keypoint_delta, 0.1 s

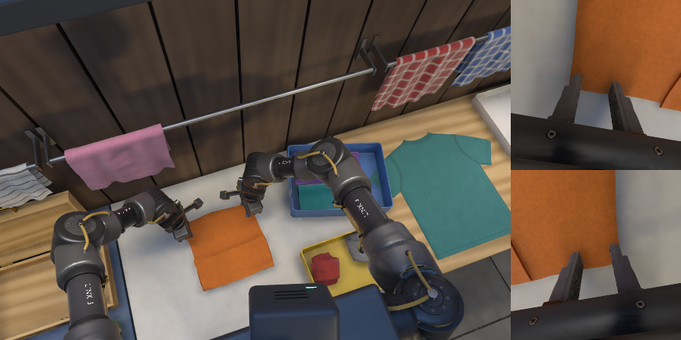R -26 1245 424, -13 99 -5, -37 0 93, 34. L -221 1244 350, 13 99 5, 37 0 -93, 33. Camera 1284, 0 91 42, 100 0 0

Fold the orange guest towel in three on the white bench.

R499501500502500500502501500 L501501500498501501498500501
